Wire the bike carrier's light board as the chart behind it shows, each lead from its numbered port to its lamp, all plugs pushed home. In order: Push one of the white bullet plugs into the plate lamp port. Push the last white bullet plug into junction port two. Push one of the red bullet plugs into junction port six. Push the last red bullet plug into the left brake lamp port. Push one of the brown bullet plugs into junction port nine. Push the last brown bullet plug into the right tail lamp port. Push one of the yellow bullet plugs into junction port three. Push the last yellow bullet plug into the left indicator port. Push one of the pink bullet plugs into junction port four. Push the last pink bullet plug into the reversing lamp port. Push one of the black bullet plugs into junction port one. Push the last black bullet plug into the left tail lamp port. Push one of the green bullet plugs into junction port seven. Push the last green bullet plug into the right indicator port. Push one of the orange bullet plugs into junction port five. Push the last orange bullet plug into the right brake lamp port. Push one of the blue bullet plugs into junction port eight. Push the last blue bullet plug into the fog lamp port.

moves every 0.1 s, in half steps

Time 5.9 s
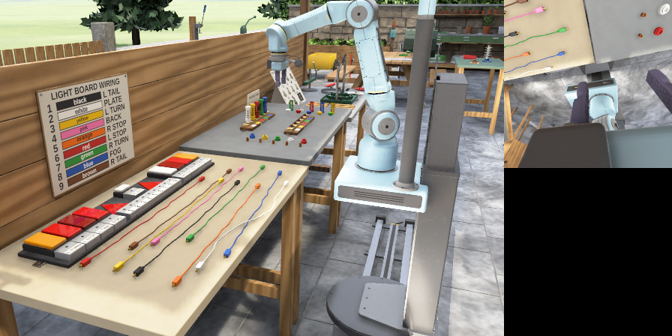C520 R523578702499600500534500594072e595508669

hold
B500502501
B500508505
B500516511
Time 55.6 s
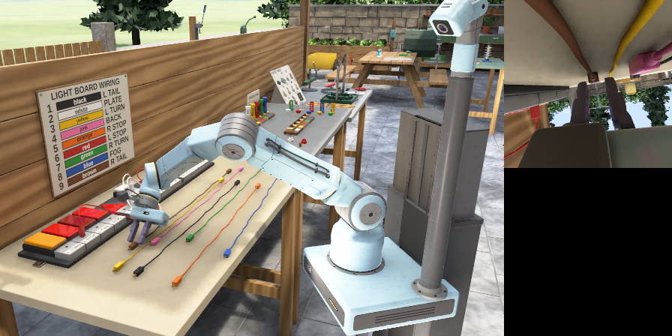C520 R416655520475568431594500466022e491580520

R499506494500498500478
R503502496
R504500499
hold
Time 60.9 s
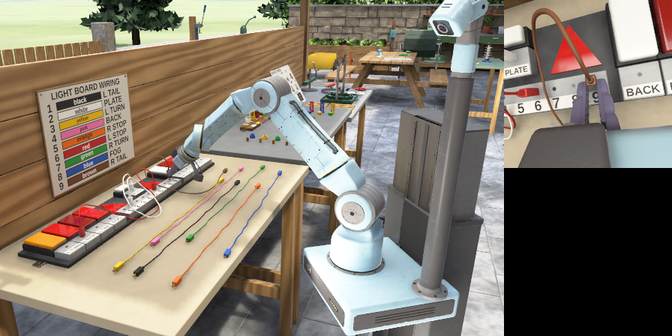C520 R422644626435573523534500594011e513564576

R500526500
R500530498
R500534498
R500532498
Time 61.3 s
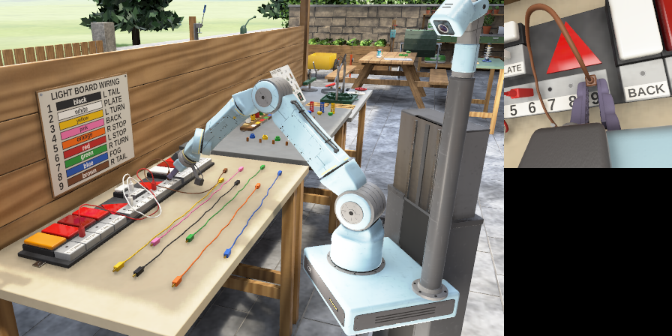C520 R423647626434571524534499594012e514565579

R500522498
R498512498
R498502498
R498500498
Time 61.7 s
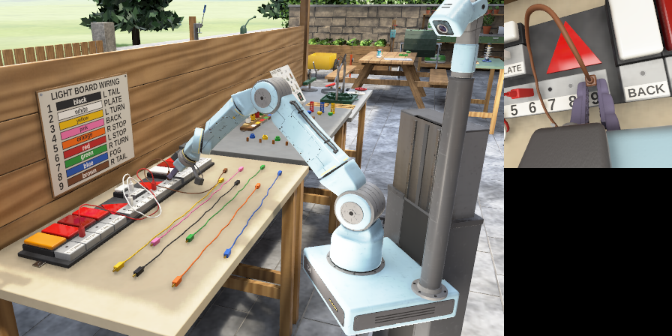C520 R422647626435572523534500594011e513565578

hold
R500500498500500500500
hold
hold
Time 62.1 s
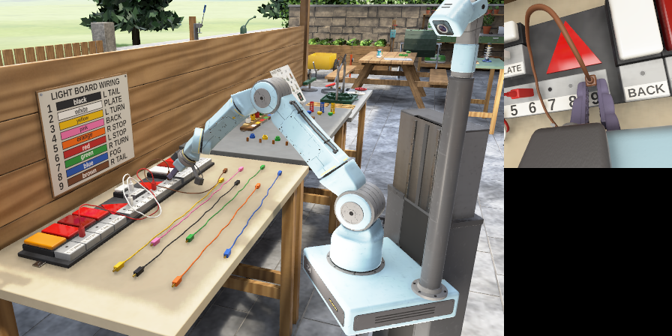C520 R422647626435572524534500594011e513565578

R500498498498500500510
R500498498498500500507
R500498500500500500500
hold
R500500500
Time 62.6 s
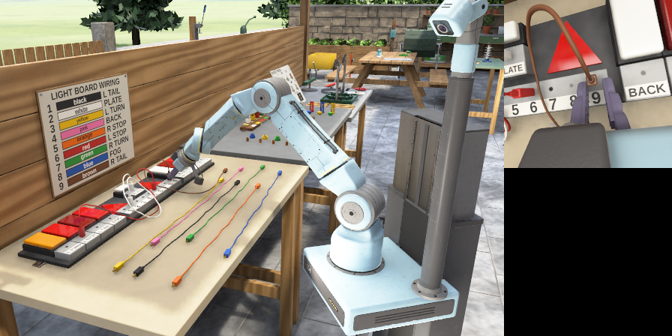C520 R422646626435572523534500594019e513565578

R503496496
R505492493
R510484492
R516476491
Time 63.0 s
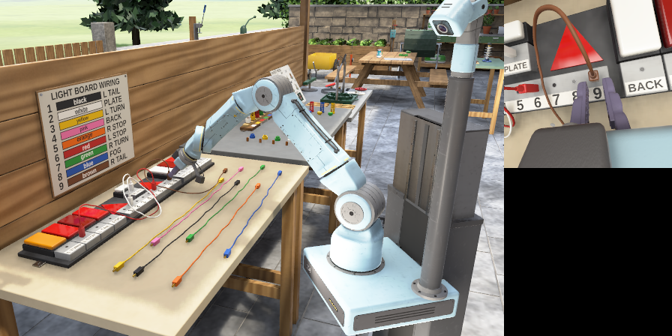C520 R424644625435572523534500594019e514563577

R527460489499496496500
R533446486496488489500
R529444485494478480500
R527446487493468472503
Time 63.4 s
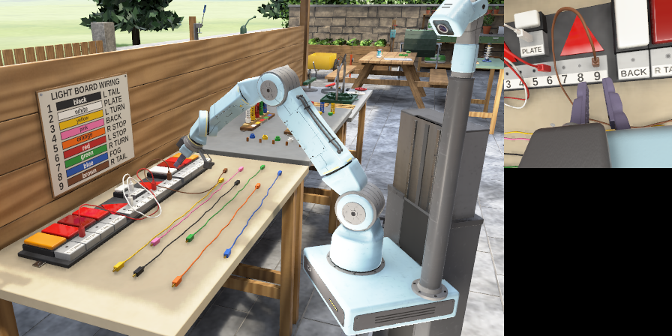C520 R431633622441579514522500597019e518557570

R528452491494462466500
R535454499495460464500
R539466510497462465500
R544478523501460464500
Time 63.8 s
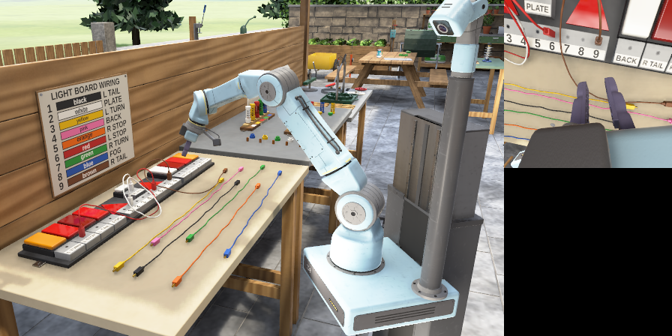C520 R439624622462592498494499600022e518557571

R544494533503460464500
R546504537505460464500
R545512541507460465500
R543514543511460465500
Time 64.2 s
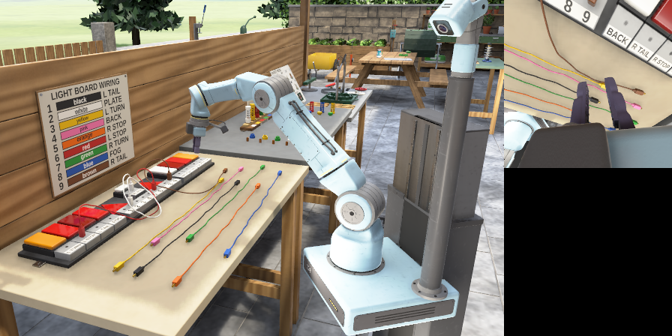C520 R448625631489599496464500593022e514564578

R542516547515462466500
R542516547517460467500
R542516547518460469500
R540516547520460471500
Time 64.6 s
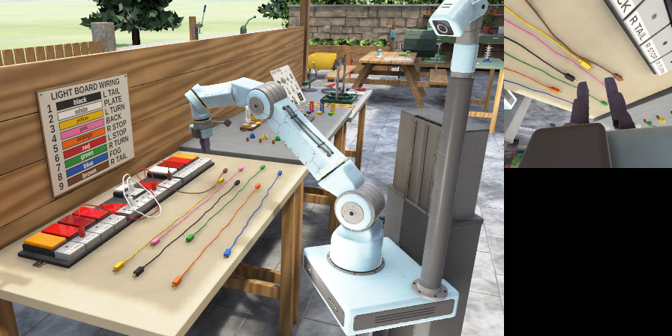C520 R457629642512599510438500578022e510569581

R540518547524460472500
R540518547525460474500
R536520546527462477500
R534524547529460479500
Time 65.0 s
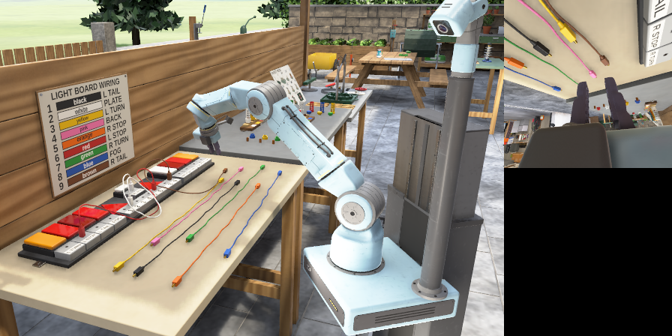C520 R466633652524591534418500557022e510569579

R526532542530460481500
R521538537532462484500
R512546531533462486500e480502468
R506548524531466490500
